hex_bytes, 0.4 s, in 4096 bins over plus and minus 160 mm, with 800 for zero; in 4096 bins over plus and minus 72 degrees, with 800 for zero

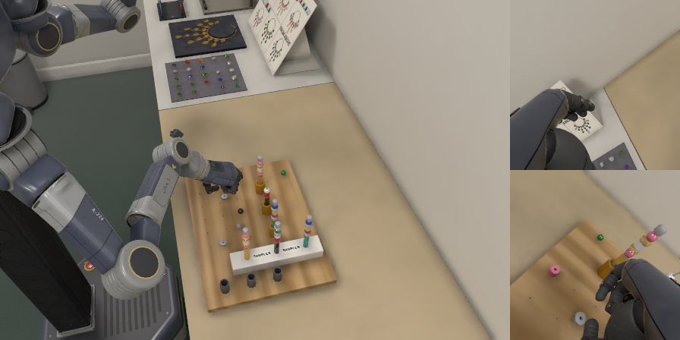R -99 916 752, 2 100 4, 94 -3 34, 14, tips 18 27 106, 17 67 108, 6 44 74, -10 41 64, -22 39 59. L -156 557 1148, 0 100 0, -97 0 -23, 96, tips 15 12 123, 21 -106 124, 4 -106 125, -13 -107 122, -28 -104 102. Base. Camera 974, -1 74 67, 100 1 0

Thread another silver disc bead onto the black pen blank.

7F37F2890800800800DCA8008008008008008008008008008007F380F800800800800800800800800800000800800800800800800800800800800800800800800800800800800
